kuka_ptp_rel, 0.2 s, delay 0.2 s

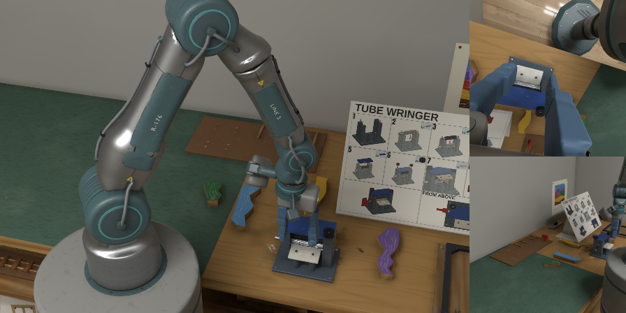R joints 40 24 134 7 25 -61, 321 -228 148, -1 7 -100, -25 96 7, 54. Torso joints 265. Base. Camera -662 -732 1238, 66 43 -62, 52 -85 -3

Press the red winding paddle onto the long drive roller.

PTP_REL {A1 -4.18, A2 0.92, A3 -2.54, A4 11.29, A5 -1.55, A6 -6.40}
GRIP(19.7)
